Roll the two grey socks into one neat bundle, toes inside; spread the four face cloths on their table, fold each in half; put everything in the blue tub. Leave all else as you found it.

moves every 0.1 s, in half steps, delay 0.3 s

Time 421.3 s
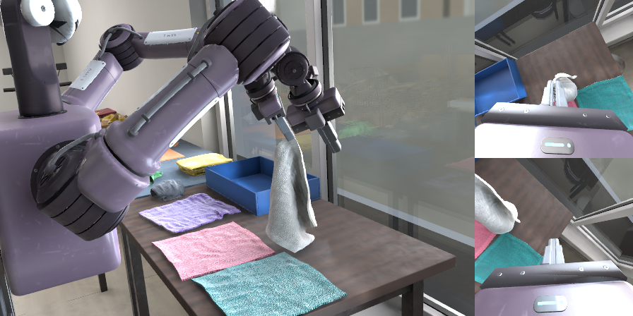C514 R549564500544587523587465466000e501502412 L529565540544587523502524403003e428501550

hold
hold
hold
hold
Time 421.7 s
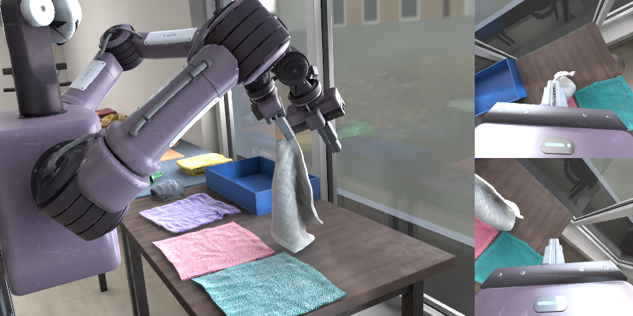C514 R549564500544587523587465466000e501502412 L529565540544587523502524403003e428501550

hold
hold
hold
hold
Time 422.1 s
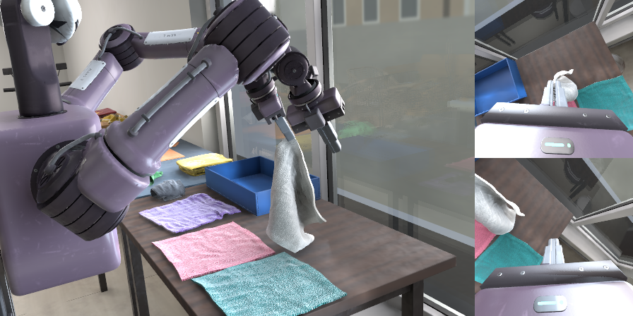C514 R549564500544587523587465466000e501502412 L529565540544587523502524403003e428501550

hold
hold
hold
hold
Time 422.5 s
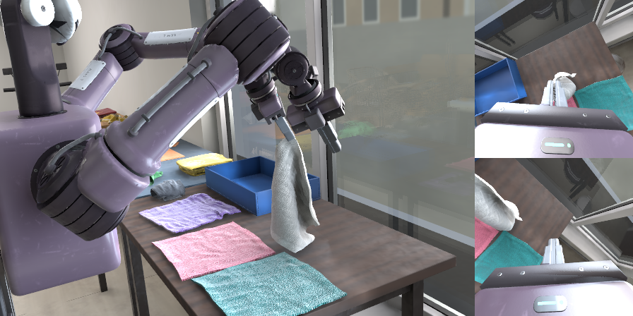C514 R549564500544587523587465466000e501502412 L529565540544587523502524403003e428501550

hold
hold
hold
hold
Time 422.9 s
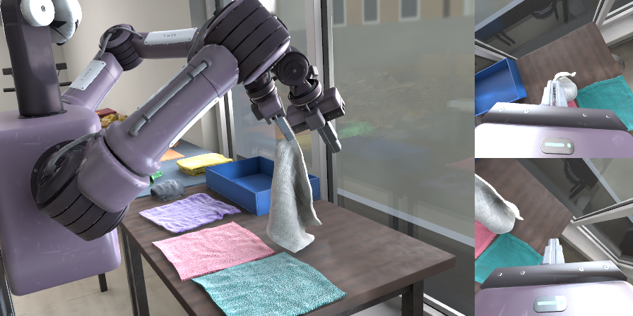C514 R549564500544587523587465466000e501502412 L529565540544587523502524403003e428501550

hold
hold
hold
hold
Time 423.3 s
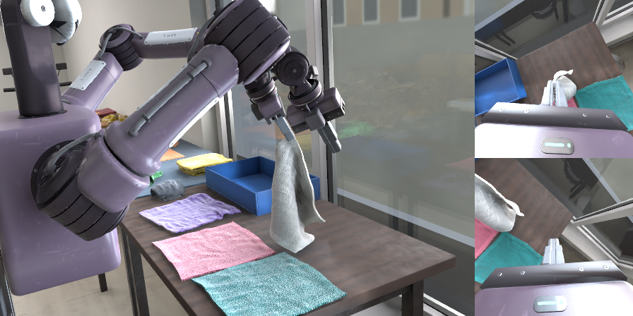C514 R549564500544587523587465466000e501502412 L529565540544587523502524403003e428501550

hold
hold
hold
hold
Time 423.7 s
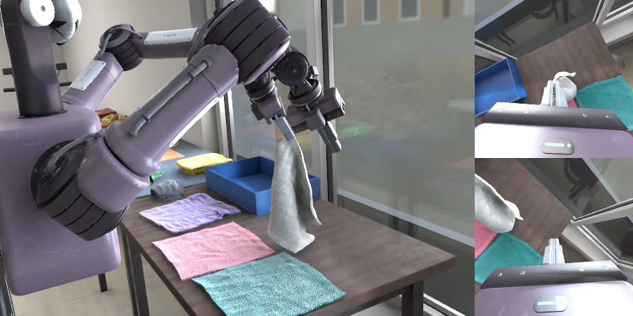C514 R549564500544587523587465466000e501502412 L529565540544587523502524403003e428501550

hold
hold
hold
hold
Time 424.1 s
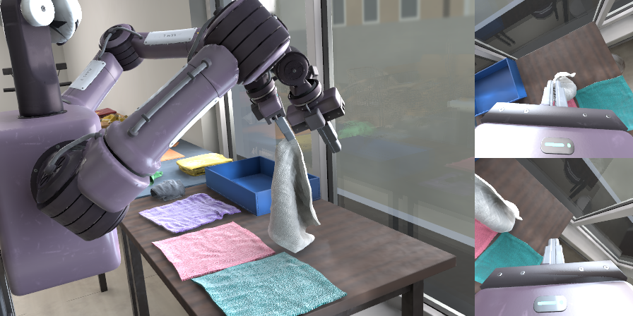C514 R549564500544587523587465466000e501502412 L529565540544587523502524403003e428501550

hold
hold
hold
hold
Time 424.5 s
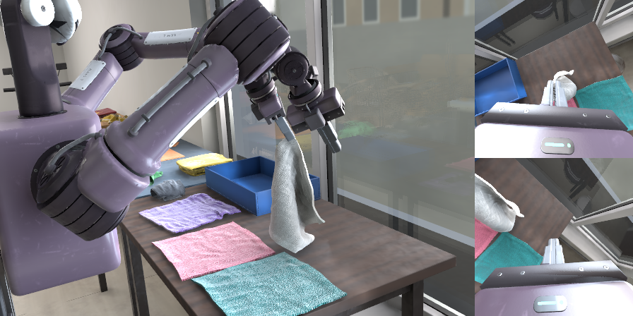C514 R549564500544587523587465466000e501502412 L529565540544587523502524403003e428501550

hold
hold
hold
hold
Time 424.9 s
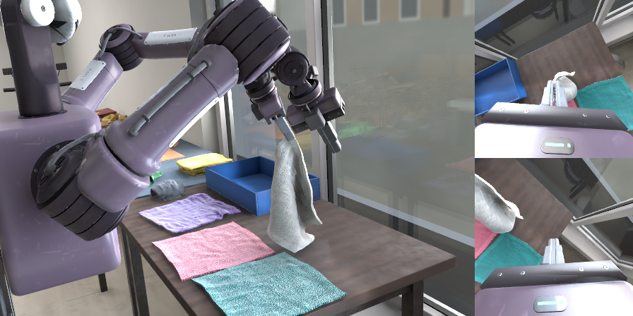C514 R549564500544587523587465466000e501502412 L529565540544587523502524403003e428501550

hold
R492524501504488498510
R485550504507474497515
R485558504508470496500
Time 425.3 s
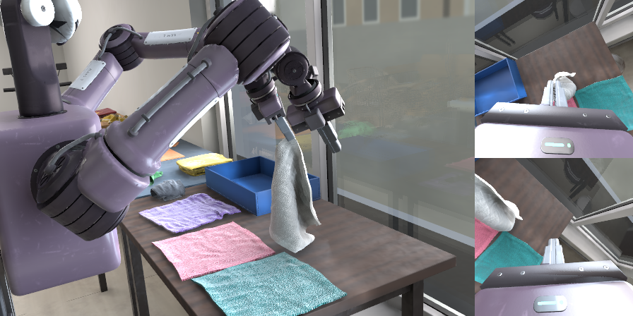C514 R549564500544587523587465466000e501502412 L529565540544587523502524403003e428501550

R487558508508470496522
R485556514508470496500
R483552517508470496511
R484550518508472496500
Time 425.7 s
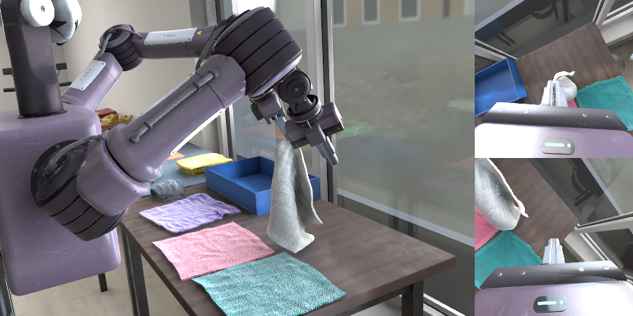C514 R547572501542585531590464476000e505507406 L528565540544587523502524403003e428501550

R486550519508472496504
R486548522508474496500
R487546525507478497503e513526507
R486546529507480497500
